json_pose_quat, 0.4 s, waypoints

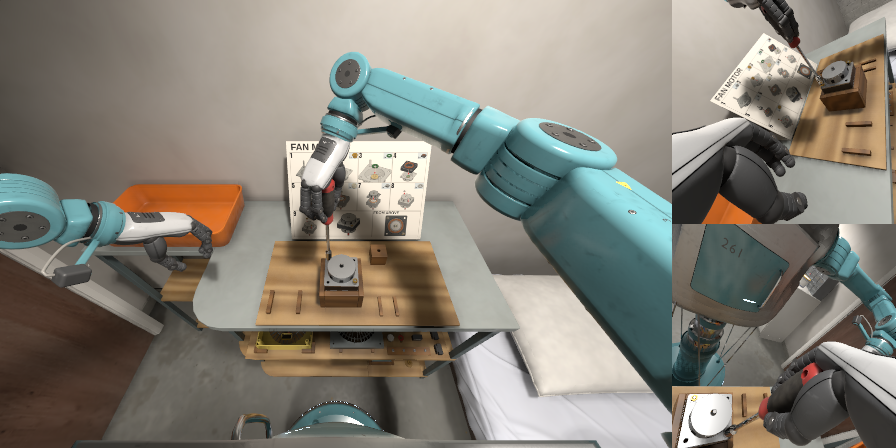R 462 20 269, -4 -2 -100, -76 65 1, 18, tips 15 29 124, 23 62 125, 6 62 124. L 398 287 202, -1 -1 -100, -76 65 0, 31, tips 15 -24 124, 24 -70 125, 6 -70 125. Base. Head 0 47. Camera 143 0 576, 68 0 -73, 0 -100 0
{"right": {"position": [0.462, 0.020, 0.269], "rotation": [0.023, 0.420, -0.907, 0.003], "gripper": 0.018, "thumb": [0.015, 0.029, 0.124], "index": [0.023, 0.062, 0.125], "middle": [0.006, 0.062, 0.124]}, "left": {"position": [0.398, 0.287, 0.202], "rotation": [0.005, 0.421, -0.907, 0.001], "gripper": 0.031, "thumb": [0.015, -0.024, 0.124], "index": [0.024, -0.070, 0.125], "middle": [0.006, -0.070, 0.125]}, "base": [0.000, 0.000, 0.000], "head": [0.000, 0.823]}

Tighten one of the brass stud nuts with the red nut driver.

{"right": {"position": [0.462, 0.018, 0.265], "rotation": [0.022, 0.413, -0.910, 0.006], "gripper": 0.003, "thumb": [0.017, 0.042, 0.120], "index": [0.022, 0.054, 0.123], "middle": [0.006, 0.056, 0.122]}, "head": [0.002, 0.824]}
